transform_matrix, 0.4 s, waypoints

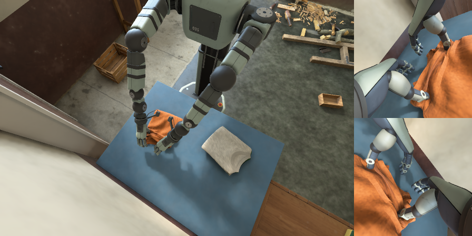R 645 -43 856, 8 15 -99, 92 37 13, 65, tips 13 1 104, 18 78 105, 3 79 105, -11 79 102. L 636 49 855, 7 -15 -99, -92 37 -12, 66, tips 13 0 104, 18 -78 106, 3 -79 106, -11 -79 102. Base. Camera 744 256 1748, -30 -23 -93, -51 86 -5
right matrix: -0.379 0.922 0.077 0.645 0.919 0.365 0.150 -0.043 0.111 0.128 -0.986 0.856; gripper: 0.065; thumb: 0.013 0.001 0.104; index: 0.018 0.078 0.105; middle: 0.003 0.079 0.105; ring: -0.011 0.079 0.102
left matrix: -0.380 -0.922 0.066 0.636 -0.917 0.367 -0.154 0.049 0.118 -0.119 -0.986 0.855; gripper: 0.066; thumb: 0.013 0.000 0.104; index: 0.018 -0.078 0.106; middle: 0.003 -0.079 0.106; ring: -0.011 -0.079 0.102
base: 0.000 0.000 0.000

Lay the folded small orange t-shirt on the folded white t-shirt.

right matrix: -0.363 0.932 -0.010 0.643 0.923 0.361 0.137 -0.044 0.131 0.041 -0.991 0.849; gripper: 0.067; thumb: 0.012 -0.001 0.105; middle: 0.003 0.078 0.105; ring: -0.010 0.079 0.102
left matrix: -0.368 -0.929 -0.022 0.637 -0.920 0.368 -0.138 0.049 0.137 -0.031 -0.990 0.849; middle: 0.003 -0.078 0.106
